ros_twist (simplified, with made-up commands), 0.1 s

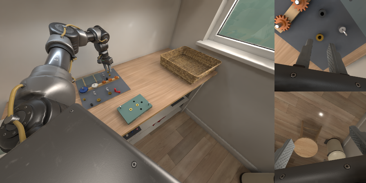R 402 -339 1071, -1 0 -100, 96 29 0, 110. L 534 624 910, 0 0 -100, -19 98 0, 30. Base. Head 33 49. Camera 115 43 1392, 55 36 -75, 55 -83 0

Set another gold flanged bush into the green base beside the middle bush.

right_twist: {linear: {x: 0.000, y: 0.000, z: 0.000}, angular: {x: 0.00, y: 0.00, z: 0.00}}
right_gripper: {position: 0.110}
left_twist: {linear: {x: 0.001, y: 0.000, z: -0.025}, angular: {x: 0.00, y: 0.00, z: 0.00}}
left_gripper: {position: 0.030}
cmd_vel: {linear: {x: 0.000, y: 0.000}, angular: {z: 0.00}}
head: {pan: 0.00, tilt: 0.00}
